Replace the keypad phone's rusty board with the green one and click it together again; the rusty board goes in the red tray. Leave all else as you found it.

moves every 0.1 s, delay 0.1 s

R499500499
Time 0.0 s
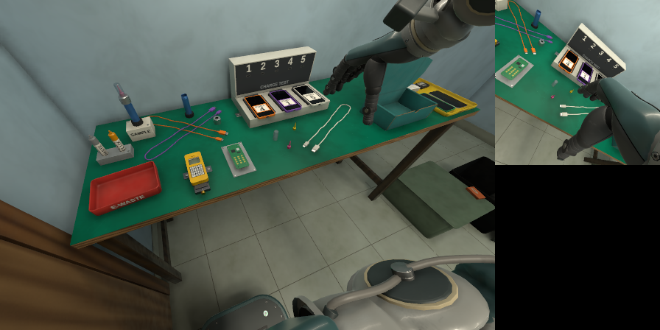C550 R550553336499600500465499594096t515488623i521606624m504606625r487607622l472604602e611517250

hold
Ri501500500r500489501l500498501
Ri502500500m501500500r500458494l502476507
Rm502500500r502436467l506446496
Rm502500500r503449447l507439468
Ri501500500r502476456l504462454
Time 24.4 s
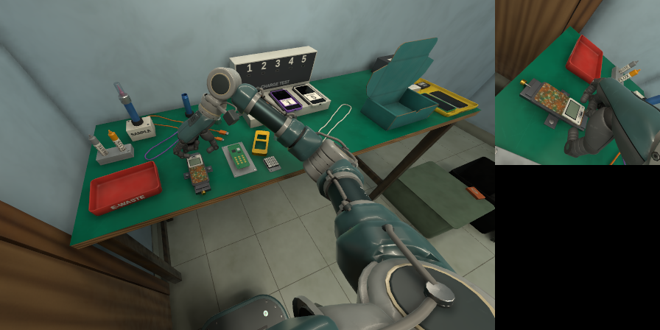C550 R459604345501600500407501463030t516515607i516578607m506543574r490540566l479539560e546589324

R495505499
hold
hold
hold
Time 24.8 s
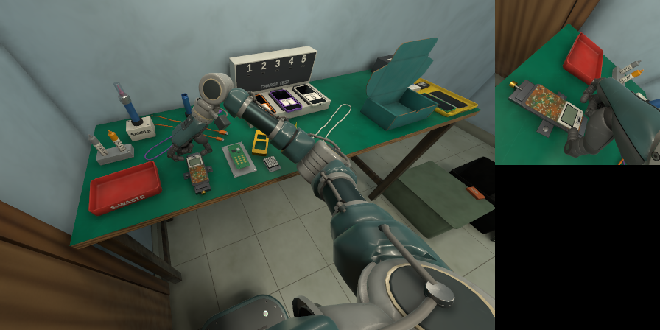C550 R456606345501600500407500463030t516515607i516578607m506543574r490540566l479539560e545589324

R500504499
R500508499
R500509499
R500507499
R500504499
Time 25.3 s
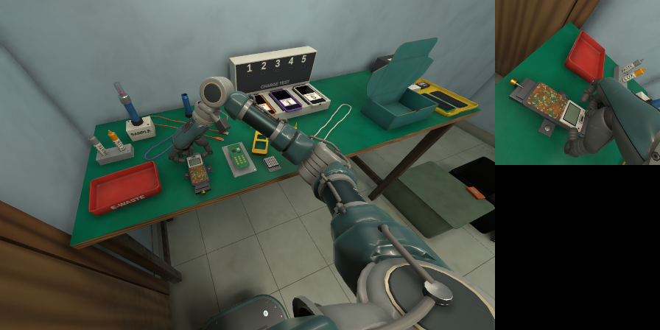C550 R456608345500600500407500463030t516515607i516578607m506543574r490540566l479539560e545591323

hold
hold
Rt501505499i501495500
hold
Ri501495500
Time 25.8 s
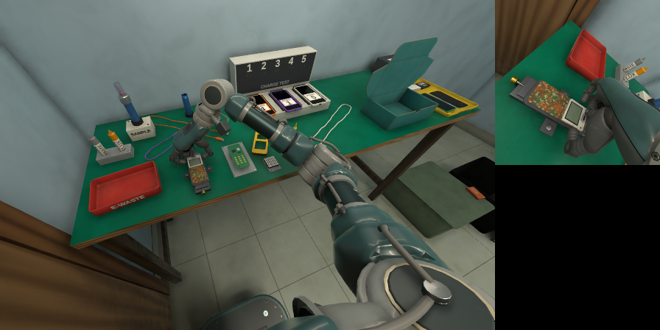C550 R456609345500600500407500463027t516518607i516576607m506543574r490540566l479539560e545591323

Rt500504500i500495500
Ri500495500
Rt500499500i500499500
Rt500502499i501497499m500500498r500500498l500500499
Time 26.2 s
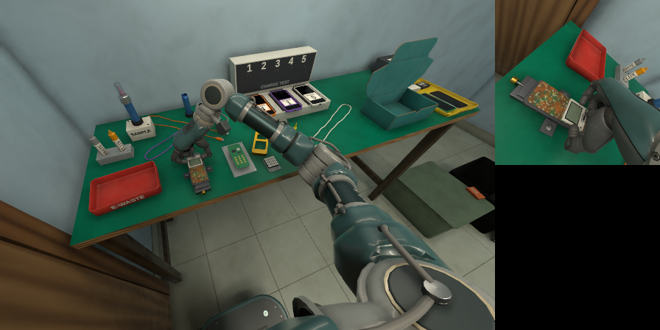C550 R456609345500600500407500463023t516520607i517572608m506543574r490540566l479539560e545591323

Rm500500497r500500497l501500497
Rt500504499i500496499m500500497
Ri500496499m500500497r500500497l501500497
Rm500500497r500500497l500500497
